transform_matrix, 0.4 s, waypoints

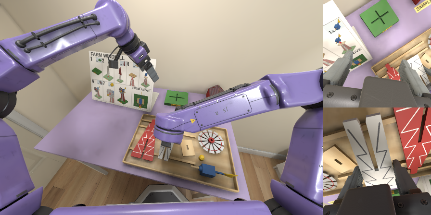R 346 -38 71, 31 -6 -95, 30 95 4, 62. L 557 42 267, 23 -37 -90, -84 -54 0, 94. Base. Camera 128 -2 515, 67 -2 -74, -3 -100 0
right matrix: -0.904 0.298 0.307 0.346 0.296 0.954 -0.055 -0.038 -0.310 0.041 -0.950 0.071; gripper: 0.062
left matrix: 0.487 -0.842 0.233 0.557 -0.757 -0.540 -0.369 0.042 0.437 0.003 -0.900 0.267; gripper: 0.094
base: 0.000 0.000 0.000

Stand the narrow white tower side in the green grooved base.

right matrix: -0.756 0.640 0.137 0.435 0.655 0.737 0.170 -0.054 0.008 0.219 -0.976 0.089; gripper: 0.052
left matrix: 0.487 -0.842 0.233 0.557 -0.757 -0.540 -0.368 0.042 0.436 0.003 -0.900 0.266
